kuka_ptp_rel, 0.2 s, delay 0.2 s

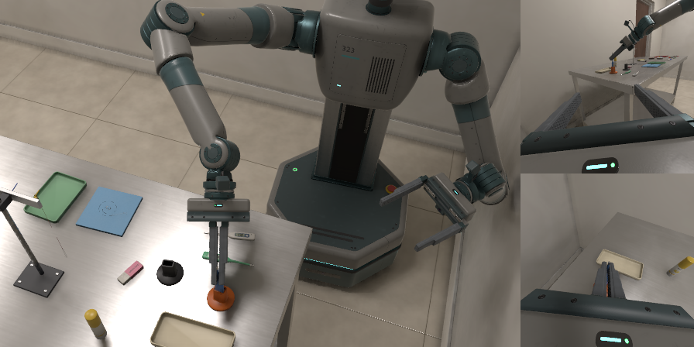R joints -58 146 48 94 -120 29 71, 848 -210 106, 79 20 -58, 25 -97 0, 4. L joints 11 28 2 136 -112 56 -11, 567 157 56, 67 -74 -7, -74 -67 6, 128. Torso joints 534. Camera 1351 -3 1081, -63 -15 -76, -25 97 1

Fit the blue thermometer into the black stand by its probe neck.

R: PTP_REL {A1 2.49, A2 -3.79, A3 -1.40, A4 -1.05, A5 13.88, A6 -3.33, A7 -18.15}
R: GRIP(0.1)
L: PTP_REL {A1 0.20, A2 -0.02, A3 -0.06, A4 0.05, A5 -0.13, A6 0.14, A7 0.23}
SET_torso({t1 -1.0})
